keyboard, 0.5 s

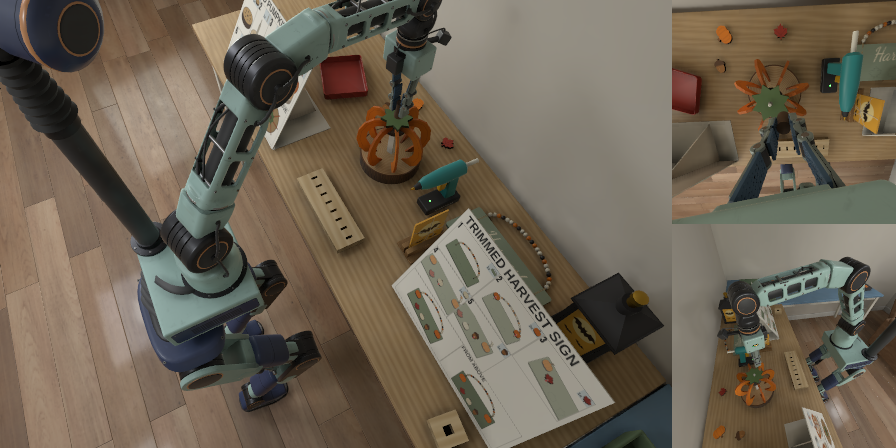R 154 806 776, 0 100 -1, 63 -1 -77, 19. Base. Camera 1061, 0 87 49, 100 0 0

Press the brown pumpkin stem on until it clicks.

> d4 f17 w27 x19
